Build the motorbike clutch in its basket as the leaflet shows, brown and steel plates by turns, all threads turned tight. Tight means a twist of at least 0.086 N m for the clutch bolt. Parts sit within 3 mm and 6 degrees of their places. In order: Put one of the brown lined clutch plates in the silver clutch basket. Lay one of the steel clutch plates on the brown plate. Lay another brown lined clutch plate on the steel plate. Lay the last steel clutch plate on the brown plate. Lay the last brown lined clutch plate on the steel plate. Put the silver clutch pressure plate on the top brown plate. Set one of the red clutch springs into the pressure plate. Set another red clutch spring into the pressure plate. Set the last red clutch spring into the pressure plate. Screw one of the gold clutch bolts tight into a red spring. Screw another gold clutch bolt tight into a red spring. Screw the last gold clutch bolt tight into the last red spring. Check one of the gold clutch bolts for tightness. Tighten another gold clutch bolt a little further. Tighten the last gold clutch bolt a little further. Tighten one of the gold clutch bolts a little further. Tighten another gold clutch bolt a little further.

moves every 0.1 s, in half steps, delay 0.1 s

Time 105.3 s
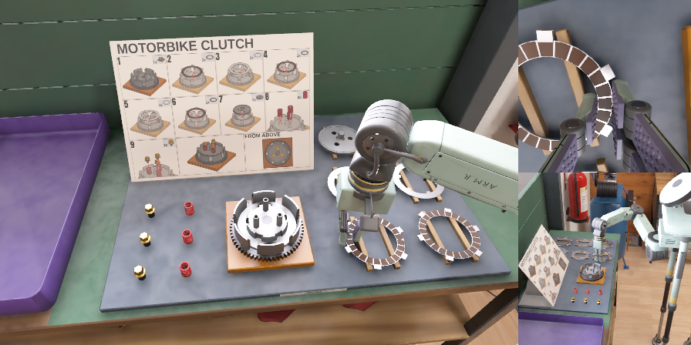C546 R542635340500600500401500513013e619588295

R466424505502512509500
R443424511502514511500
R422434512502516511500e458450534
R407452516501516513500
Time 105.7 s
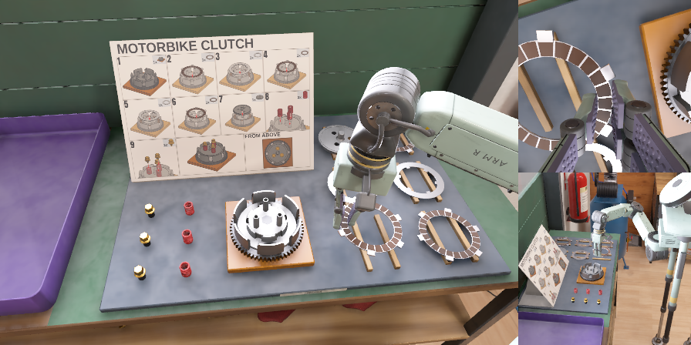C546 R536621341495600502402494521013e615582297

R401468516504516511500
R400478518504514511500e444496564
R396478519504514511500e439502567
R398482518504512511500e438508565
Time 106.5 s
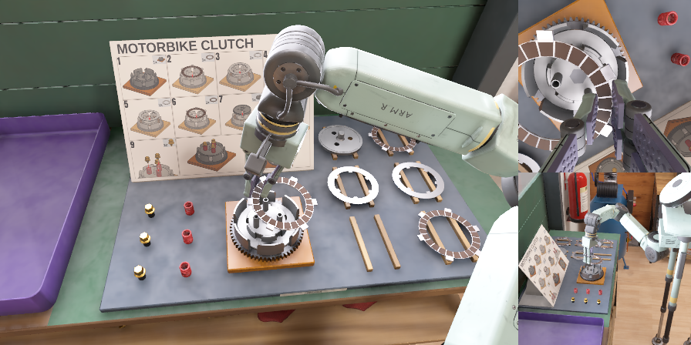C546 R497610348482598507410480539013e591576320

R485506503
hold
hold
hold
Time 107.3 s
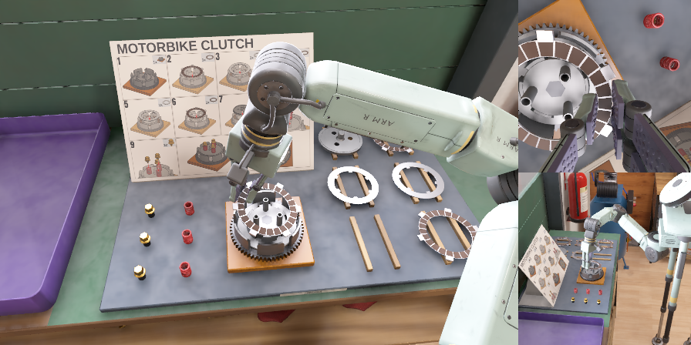C546 R492615349480598509411478541013e589577322

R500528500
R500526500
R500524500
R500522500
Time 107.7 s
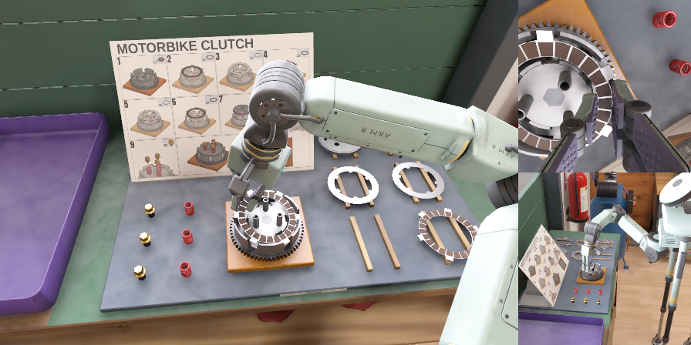C546 R492621349480598509411478541013e590580322

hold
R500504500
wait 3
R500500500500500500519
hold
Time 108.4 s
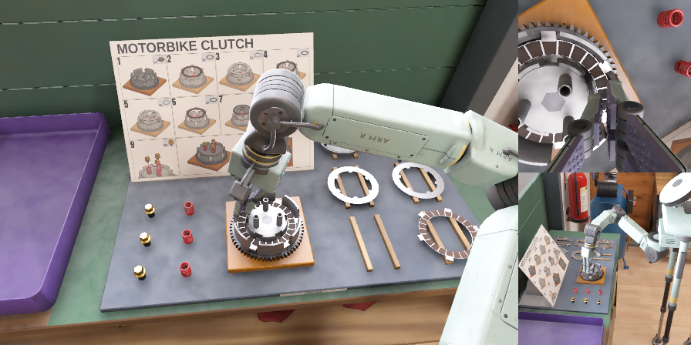C546 R492623349480598509411478541004e591582323

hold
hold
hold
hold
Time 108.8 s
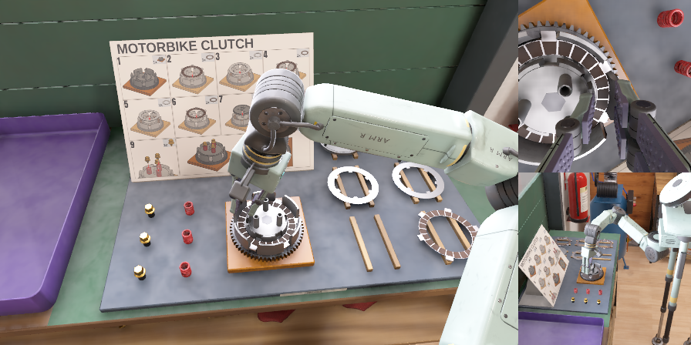C546 R492623349480598509411478541022e591582323

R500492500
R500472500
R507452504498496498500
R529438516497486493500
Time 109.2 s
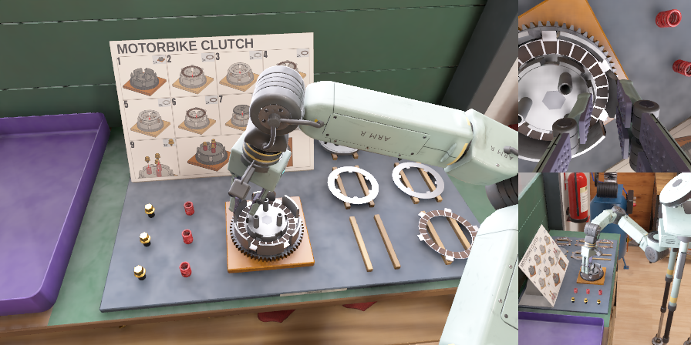C546 R492621349480598509411478541023e590581322

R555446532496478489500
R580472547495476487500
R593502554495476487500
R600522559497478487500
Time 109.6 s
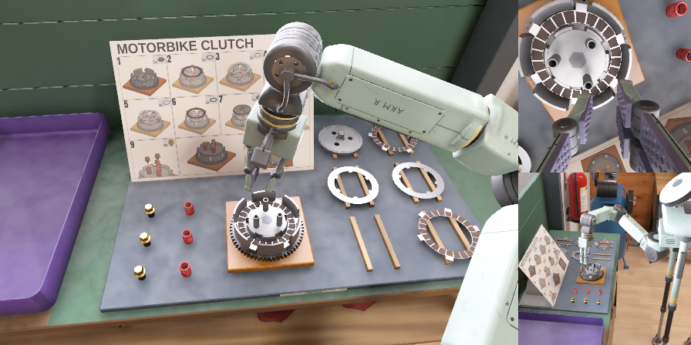C546 R502611354485599504406485529023e591579321

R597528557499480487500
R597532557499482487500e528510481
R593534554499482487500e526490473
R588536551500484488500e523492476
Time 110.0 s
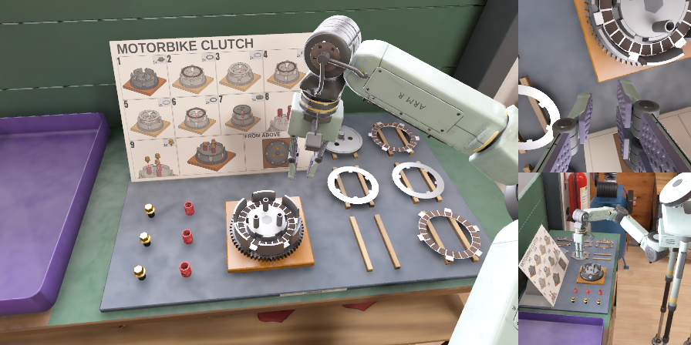C546 R522616366493600500401493515023e598584318

R573536542502486490500
R551540529501490494500
R529534516501494496500
R513520507
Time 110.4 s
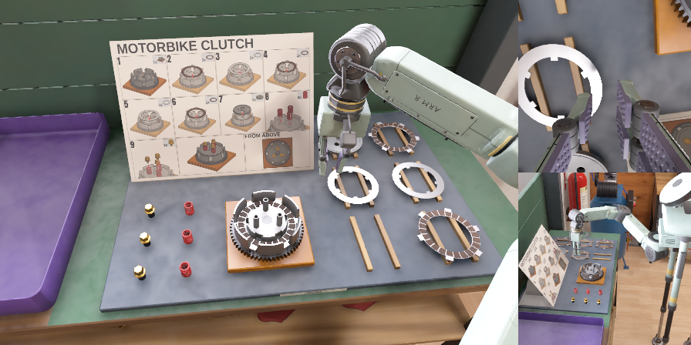C546 R537624375499600500400499505023e602585315

R502506502
hold
hold
R498516500
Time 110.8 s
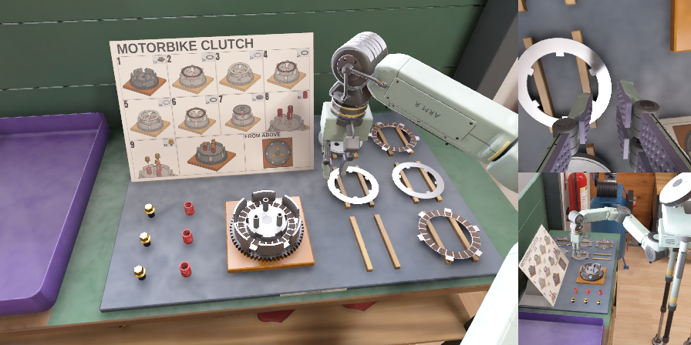C546 R539626376500600500400500504023e602586315

R498532500
R498542500
R500534500500502500500
R498524500
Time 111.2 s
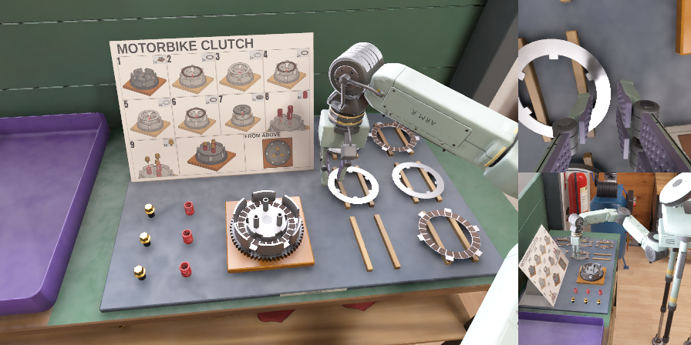C546 R538632376500600500400500504023e603588315

R494516501
R492510500
R492506500
hold
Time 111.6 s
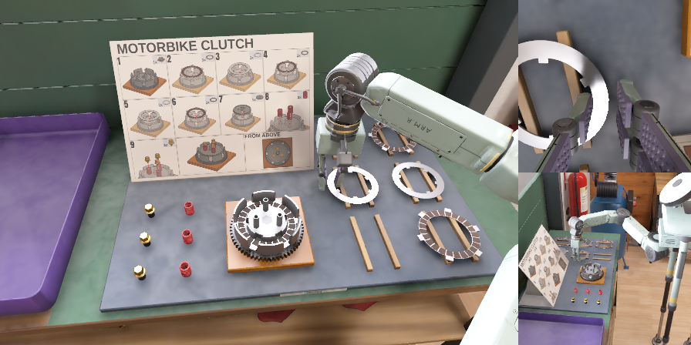C546 R537635376500600500400500505023e603590316

hold
R498500500
hold
hold
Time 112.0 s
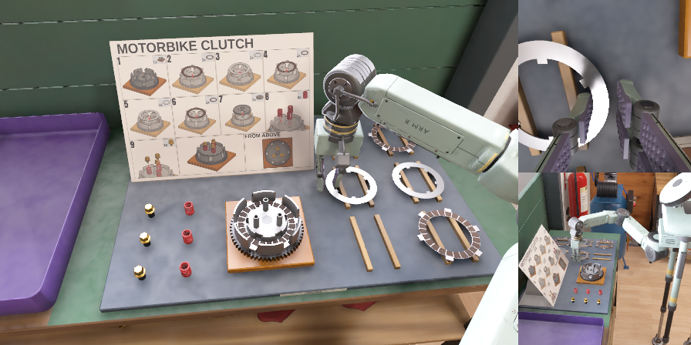C546 R537636376500600500400500505023e603590316

hold
R500500500500500500485
hold
hold
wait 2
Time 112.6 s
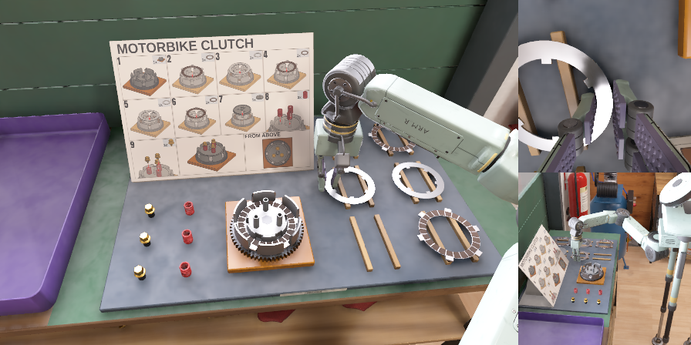C546 R537636376500600500400500505014e603590316

hold
R500488500
R498466500500504502500
R487440493499508506500
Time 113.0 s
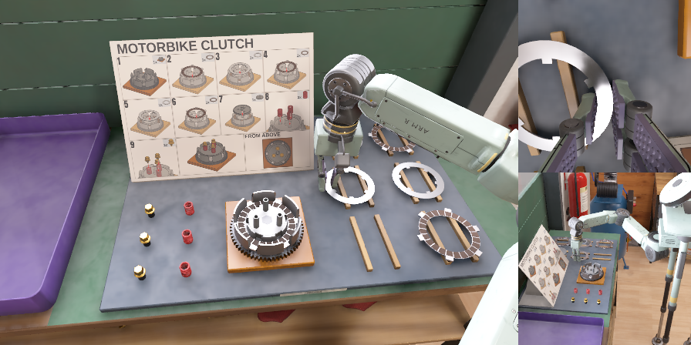C546 R537635376500600500400500505014e603590316

R471422482500516508500
R449422469502520511500
R431434457502522511500
R418454450502520511500
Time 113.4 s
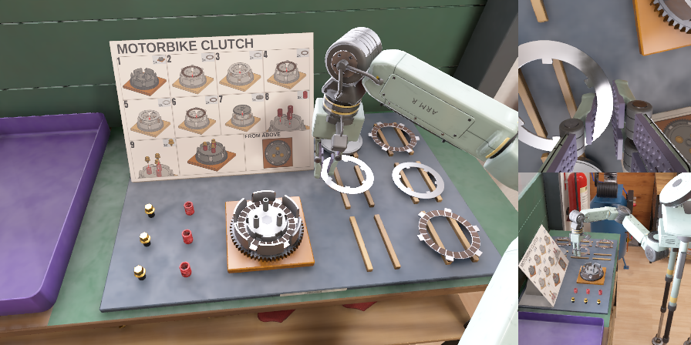C546 R531621372495600501401495515014e601584315

R413468445502520511500
R409476445502518511500
R409478445502518511500
R411482447502516511500
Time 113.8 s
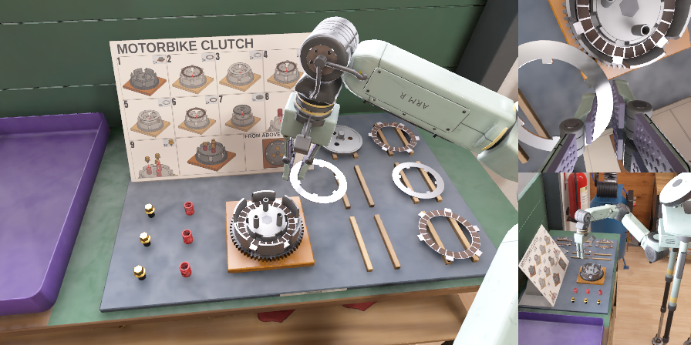C546 R514614362488599504405487529014e597578317

R415486448502516509500e467498524
R429492457502514509500e470506525
R449504469501510506500e478504518
R469508481501506504500
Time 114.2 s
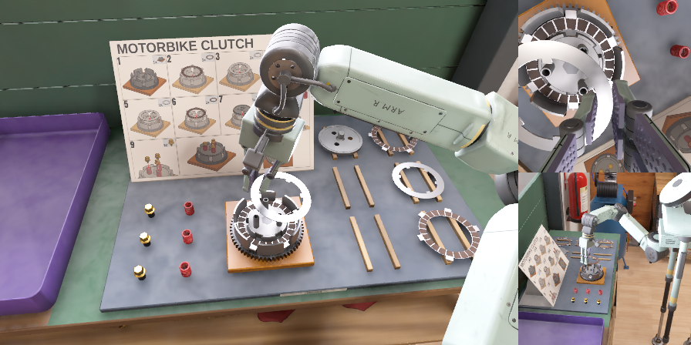C546 R496611351483598508410481539014e590576321

R486506491
hold
hold
hold
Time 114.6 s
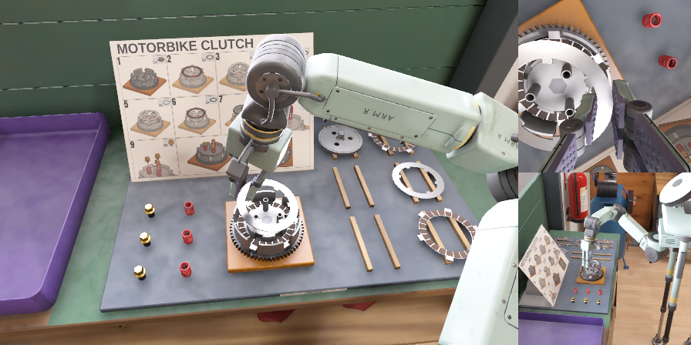C546 R492612348481598509411479541014e588576322

hold
R500516500
R500532500
R500536500
R500530500
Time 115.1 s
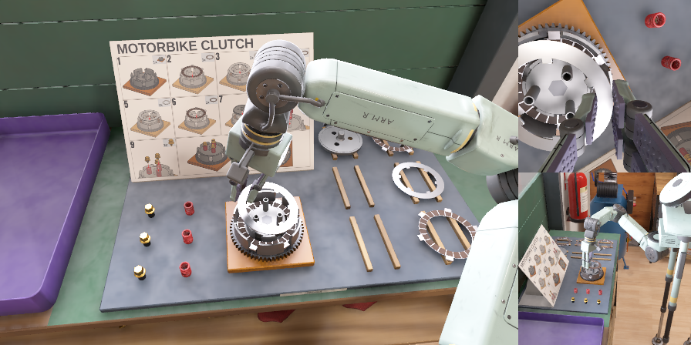C546 R492615348481598509411479541014e589577322

R500526500
R500524500
R500522500
R500520500
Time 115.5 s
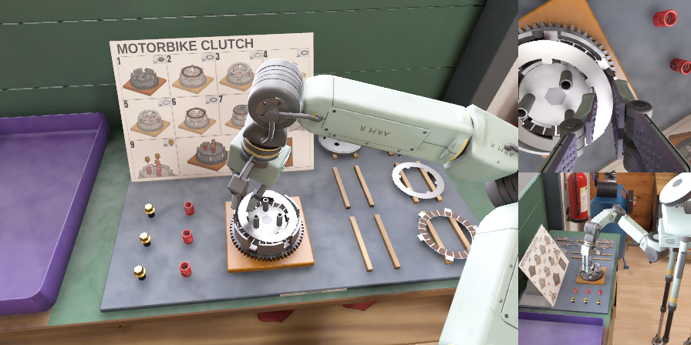C546 R492621349481598509411479541014e590580323

R500512500
hold
hold
R500500500500500500510
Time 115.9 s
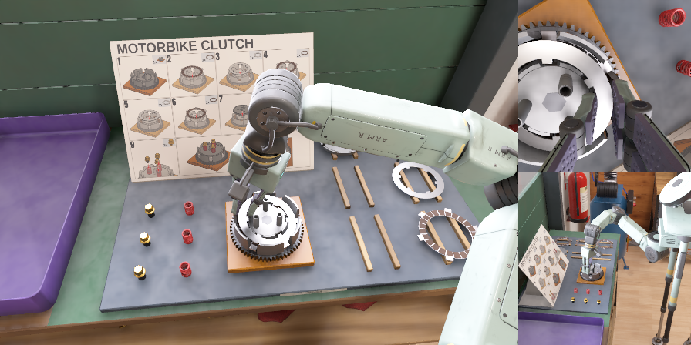C546 R492624349481598509411479541014e590581323

R500500500500500500508
hold
hold
R500496500
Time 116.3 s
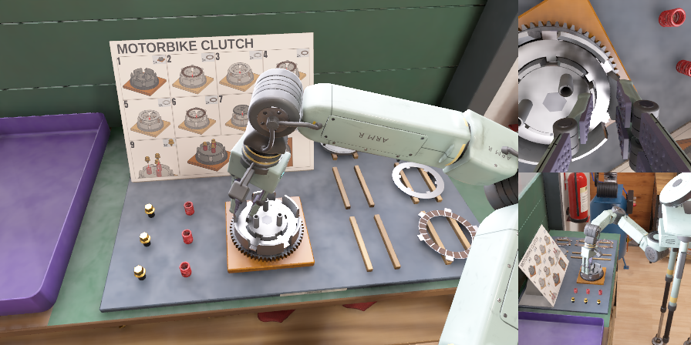C546 R492624349481598509411479541022e590581323

R500478500
R504460499
R528450494499498496500
R557454489497496493500
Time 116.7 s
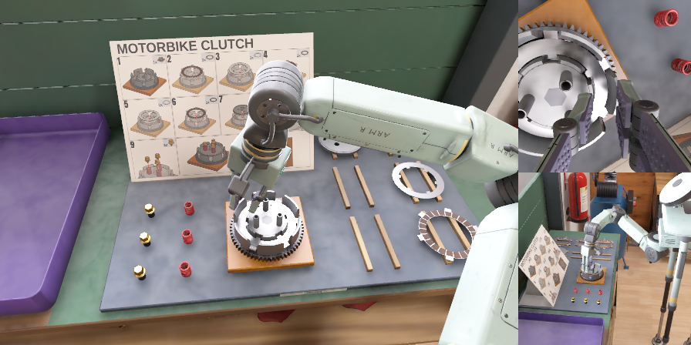C546 R493619348481598509411479541022e590580322

R585470483495496493500
R602490480495498493500
R610504480495498493500
R612510480497498493500
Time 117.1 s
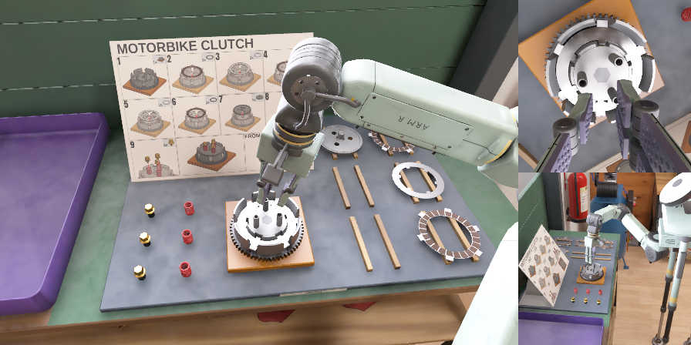C546 R508613345485599507410484539022e599579315

R610514484498496491500
R611516488496496491500e560508425
R611516494495498493500e554496415
R613514497496498491500e550486408
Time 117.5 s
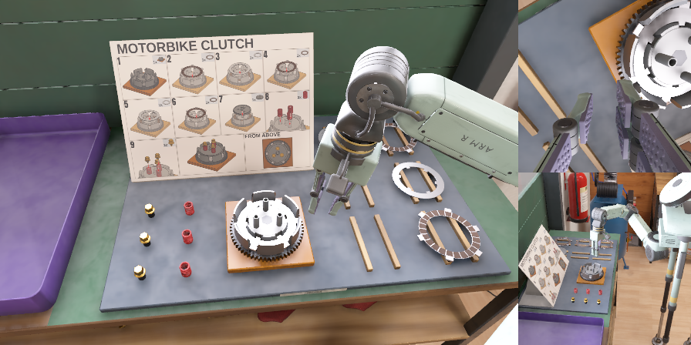C546 R531615342490599504408489538022e613585302

R612514503498498491500e540488416
R611512509498498491500e531494427
R610514512497496493500e523488429
R607516516497496493500e518492440
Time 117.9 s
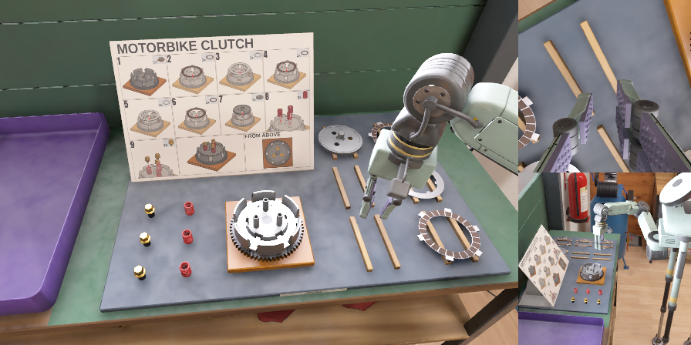C546 R554618343494600502407494537022e622583284

R599518514497498493500e515504456
R591524515497498493500e515516468
R565530511e508504473
R540530506501500496500e501486476
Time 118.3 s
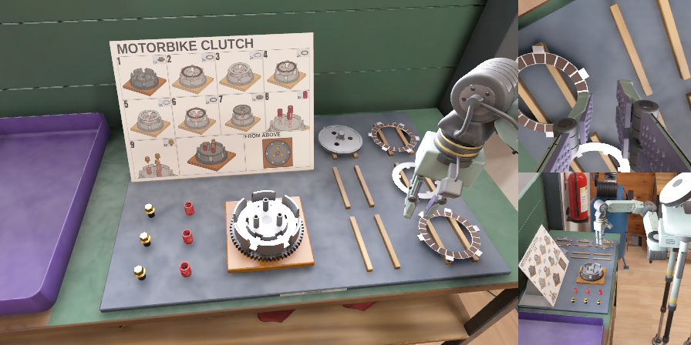C546 R574622345498600500406498534022e626584274

R518520502501500496500e499484484
hold
hold
hold
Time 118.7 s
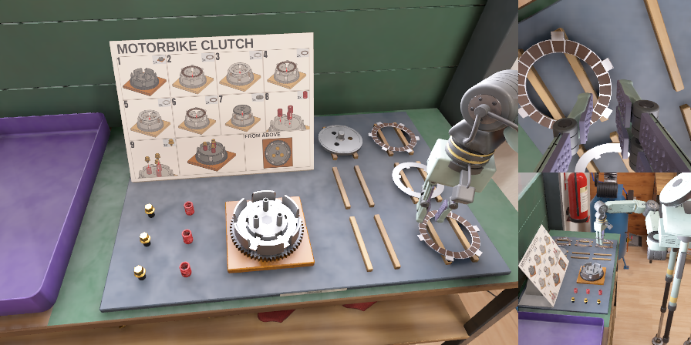C546 R580626346500600500406500534022e626582270

hold
R500514500
R502530502
R502538500
R500534500
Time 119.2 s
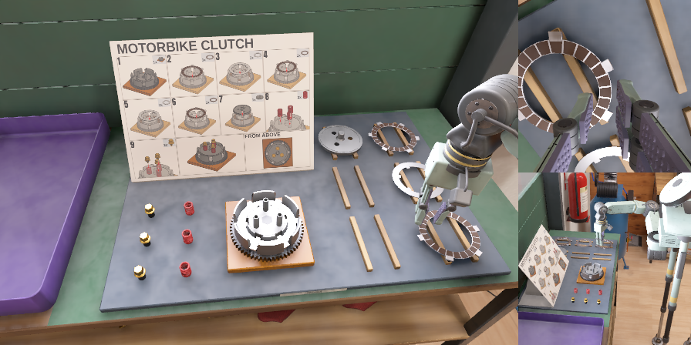C546 R580629346500600500406500534022e627583271

R500526500
R500520500
hold
hold
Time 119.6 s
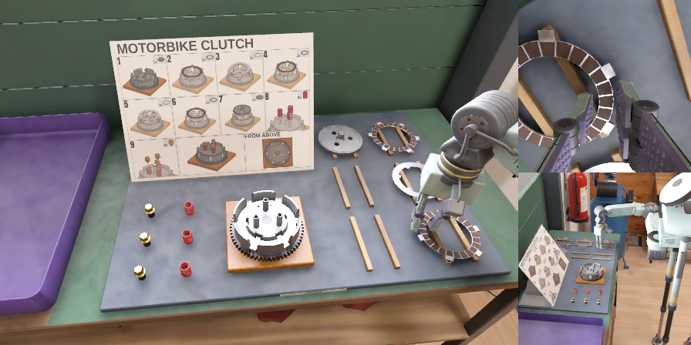C546 R580635346500600500406500534022e627586271

hold
R500500500500500500485
hold
hold
hold
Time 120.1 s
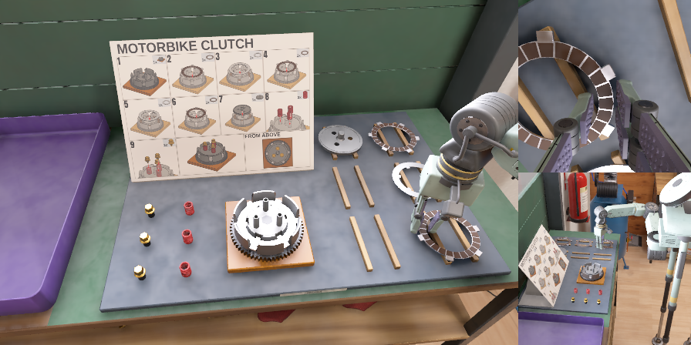C546 R580635346500600500406500534019e628586271

hold
hold
R498486502500510500500
R496460501502524502500
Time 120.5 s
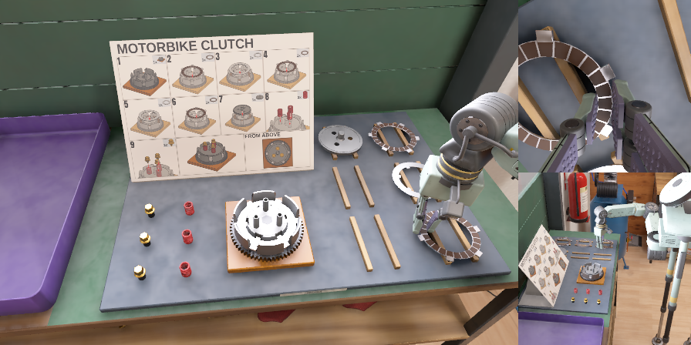C546 R580635346500600500406500534013e628586271

R479434502503550505500
R453420502503580505500
R423424505505600505500e471442523
R403440506505602505500e475468544
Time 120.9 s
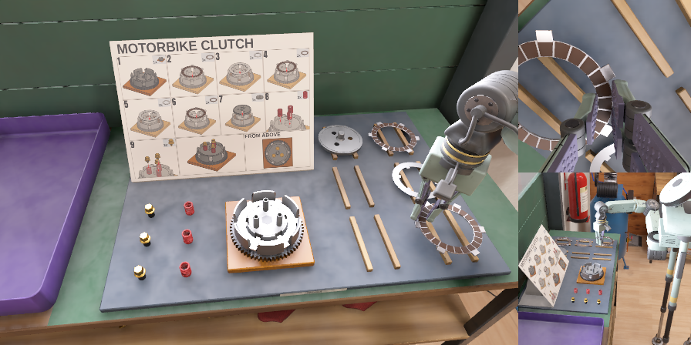C546 R576624347498600502423497564013e625578270

R392460506507598506500e473484562
R386470507507594504500e465480572
R384476507506590501500e458488585
R382476506506590501500e446486595
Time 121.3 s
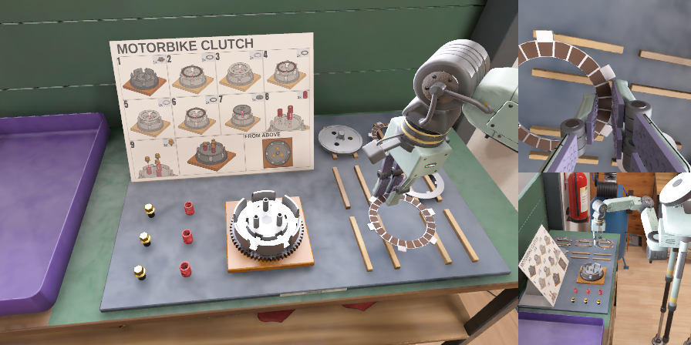C546 R555614348499600508481492598013e618572282

R386478507506588499500e436490601
R384478507508590500500e420484600
R388484508509588498500e412478590
R394492507507584497500e406480581
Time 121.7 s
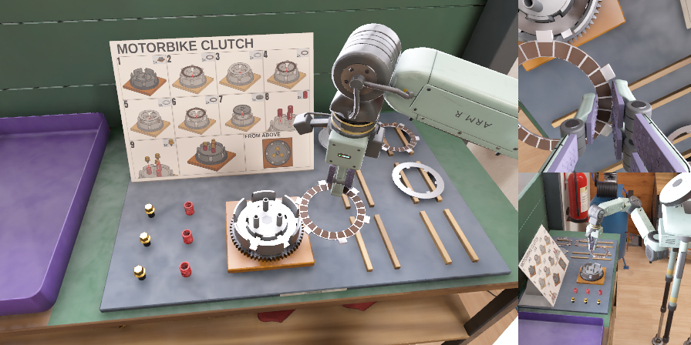C546 R531609349506599511542487590013e605569302

R413504505504568499500e419490565
R440524502502548498500e446512552
R471526502502526500500e475522534
R489516502
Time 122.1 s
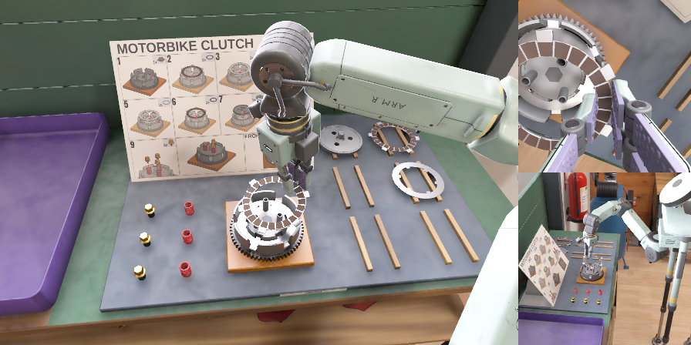C546 R513610350513599510578483560013e589567316

hold
hold
R500516500500498500500
R500530502
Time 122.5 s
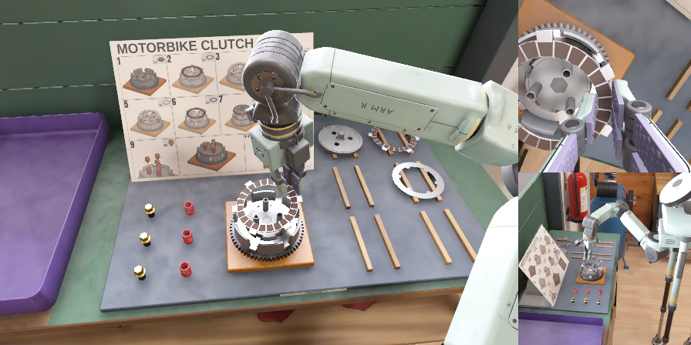C546 R511612351513599510581484557013e588569318

R500534502
R500528500
R500526498
R500524500
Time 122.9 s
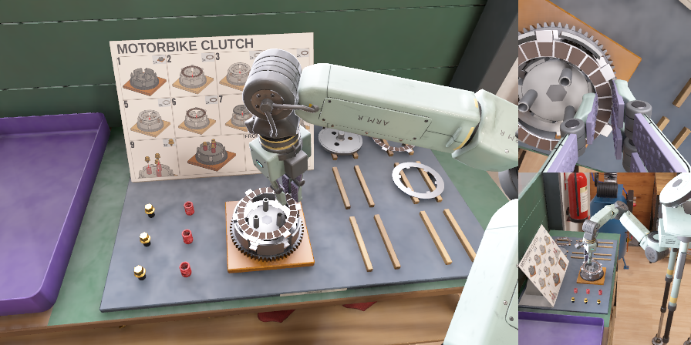C546 R511619351513599510580483557013e588571319

R500522500
R500518500
R500510500
R500504500
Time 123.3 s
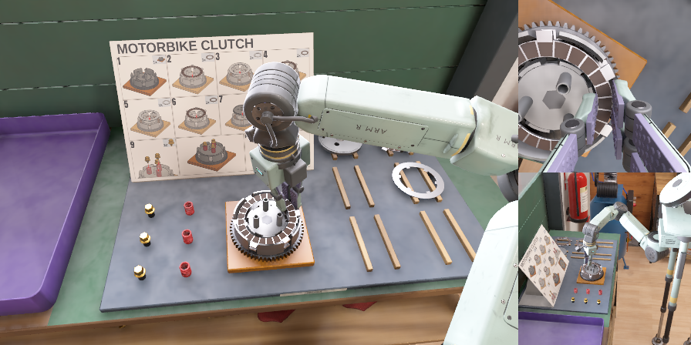C546 R511623351513599510580483557013e589573319

hold
hold
R500500500500500500510
R500500500500500500509
hold
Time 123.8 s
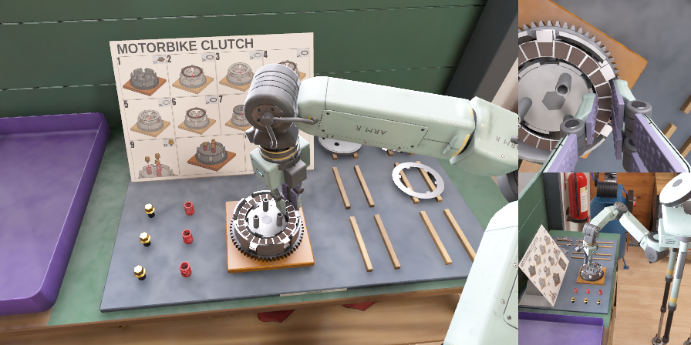C546 R511623351513599510580483557014e589573320

hold
R500488500
R502468500
R521458506498502502500
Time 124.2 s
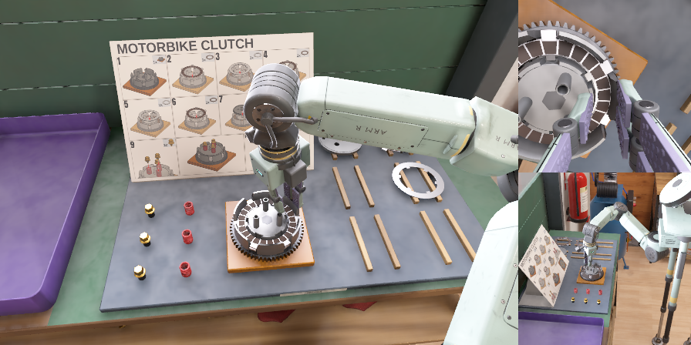C546 R511623351513599510580483557022e589573319

R553464519497508504500
R586480530497512504500
R603494536497514504500
R605504536497512505500
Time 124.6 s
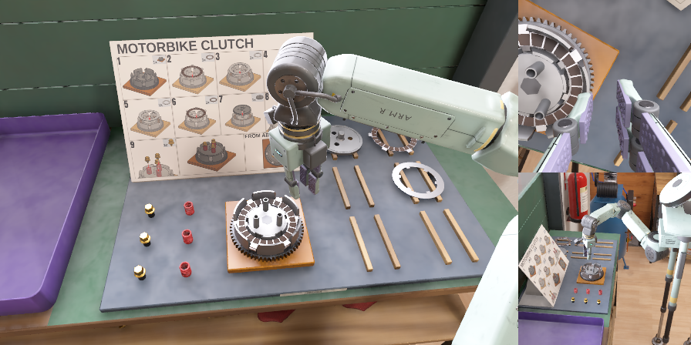C546 R521616354512599508583486554022e595572314

R606506538497512505500
R609508537497512504500
R607508536497512504500e544530466
R608510539497512504500e539514459
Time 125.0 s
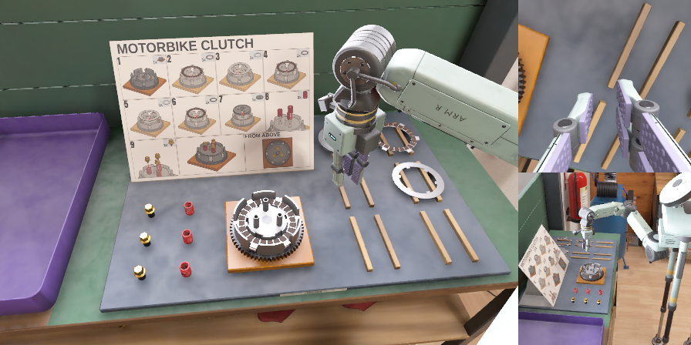C546 R543617362508600504588490546022e607578306

R608510539499512504500e530496455
R610508539499512504500e525496460
R609508537499512504500
R606508538499512504500
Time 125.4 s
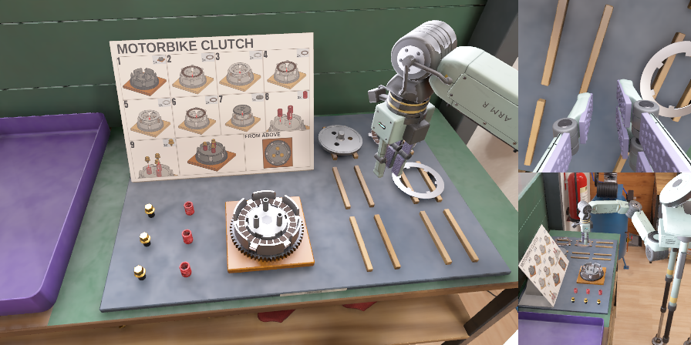C546 R565619369505600502592494539022e614580298

R606510538499512504500
R605512536499512504500
R595516534499510504500
R576524526500508502500
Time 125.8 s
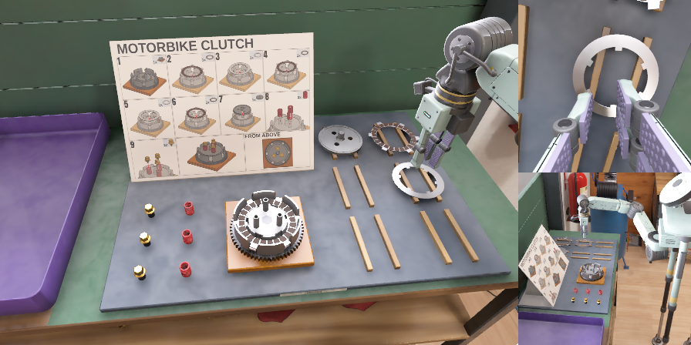C546 R587620377501600501595499531022e617583295

R553530519500506500500
R528526512
R509514506
hold
